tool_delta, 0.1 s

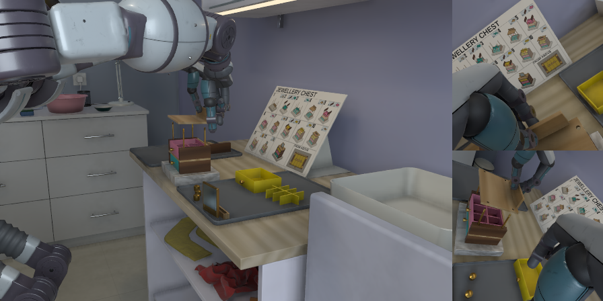R -25 168 1034, 1 100 5, 21 -5 98, 37, tips 21 18 153, 21 98 154, 8 55 92. L -76 163 1297, -1 100 -1, -92 -1 -38, 0, tips 21 -48 153, 34 -68 155, 9 -69 154. Base. Camera 388, 0 23 97, 100 0 0

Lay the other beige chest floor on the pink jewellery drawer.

R500500500500500500499t500500500i500501500m500500499 L500500504501500500499t503477491i497513495m499510495 B500500500
